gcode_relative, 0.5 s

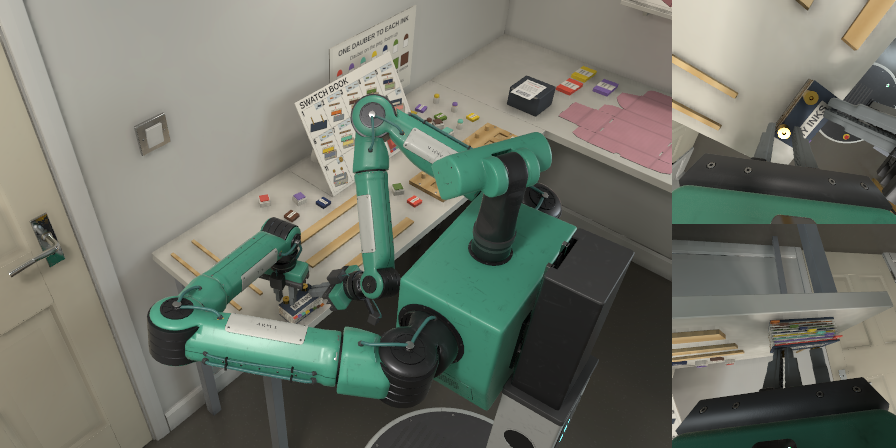R 453 30 854, 81 13 -57, -16 99 0, 4. L 496 91 855, 0 -1 -100, -96 -29 1, 25. Base. Camera -232 839 2055, 45 -58 -68, -79 -61 0

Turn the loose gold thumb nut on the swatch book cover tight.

T1 G91 G1 X0.0 Y0.0 Z0.0 A0.0 B0.0 C0.0 S7.1
T2 G91 G1 X0.1 Y0.2 Z0.4 A0.5 B0.1 C59.4 S25.1
